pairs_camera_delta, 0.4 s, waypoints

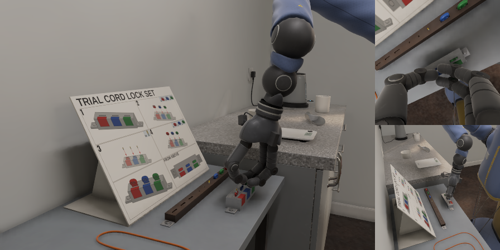R 142 144 794, -25 93 27, 86 9 51, 0, tips 0 -10 158, 15 9 160, -15 7 159. Camera 334, 1 -98 -18

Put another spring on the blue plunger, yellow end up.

position x=-1 y=+3 z=+0 thumb thumb_x=+0 thumb_y=+0 thumb_z=+0 index index_x=+0 index_y=+0 index_z=-1 middle middle_x=+0 middle_y=+0 middle_z=+0
